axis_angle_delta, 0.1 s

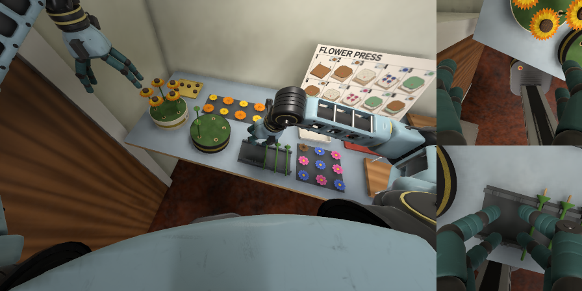R 392 -204 97, 25 -1 -97, -16 -99 -3, 18, tips 19 -17 131, 19 17 132, -19 17 131, -19 -17 131. L 530 233 280, 0 0 -100, 0 -100 0, 112, tips 19 66 131, 19 -66 131, -19 -66 131, -19 66 131. Base. Camera 120 -10 550, 50 -7 -86, -14 -99 0

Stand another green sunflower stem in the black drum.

right position: -1.8 -2.9 -0.7; rotation: 0.01 0.38 -0.93 12.1; gripper: 1.8; thumb: 0.0 0.0 0.0; middle: 0.0 0.0 0.0; ring: 0.0 0.0 0.0
left position: 0.0 0.0 0.0
